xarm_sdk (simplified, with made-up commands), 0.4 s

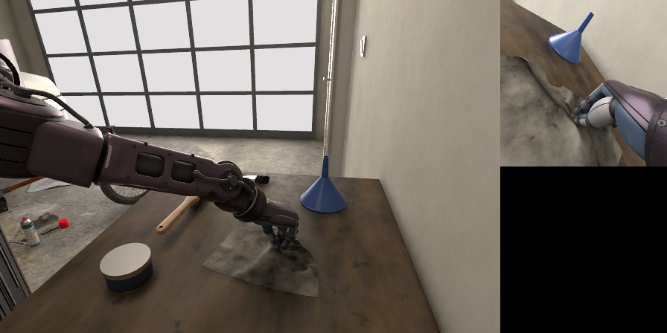R 495 -505 15, 11 -3 -99, 97 -22 11, 0, tips 11 31 106, 20 39 105, 6 42 106, -9 36 47, -18 35 43. Camera 213 -872 381, 47 79 -40, 85 -53 -4
arm.set_servo_cartesian([495.2, -504.6, 15.3, 173.4, 0.2, 77.5])
arm.set_gripper_position(0)
arm.move_thumb(11.4, 30.6, 105.7)
arm.move_index(19.8, 39.4, 104.6)
arm.move_middle(6.2, 42.2, 106.1)
arm.move_ring(-8.9, 35.9, 46.6)
arm.move_little(-18.4, 34.9, 42.8)

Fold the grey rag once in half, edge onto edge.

arm.set_servo_cartesian([493.1, -501.5, 11.3, 179.5, 0.0, 77.7])
arm.move_thumb(14.0, 46.1, 100.8)
arm.move_index(18.5, 35.8, 103.1)
arm.move_middle(5.1, 36.7, 103.2)
arm.move_ring(-9.1, 36.1, 46.3)
arm.move_little(-17.9, 34.4, 43.1)
